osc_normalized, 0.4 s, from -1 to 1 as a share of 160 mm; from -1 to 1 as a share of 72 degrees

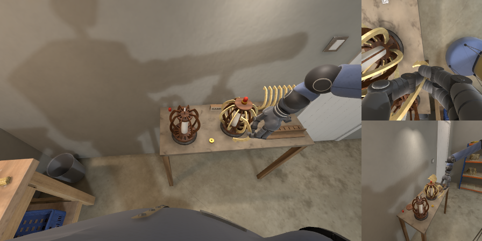R 590 -302 221, 5 23 -97, -100 -3 -6, 0, tips 0 -8 175, 15 3 175, -15 9 178. Base. Head 8 53. Camera 129 1 870, 60 9 -80, 14 -99 -1

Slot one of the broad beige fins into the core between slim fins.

[-0.015, 0.659, 0.059, -0.002, 0.000, 0.079, 1.00, 0.000, 0.000, 0.000, 0.000, 0.000, 0.000, 0.000, 0.000, 0.000, 0.000, 0.000, 0.000, 0.000, 0.000]
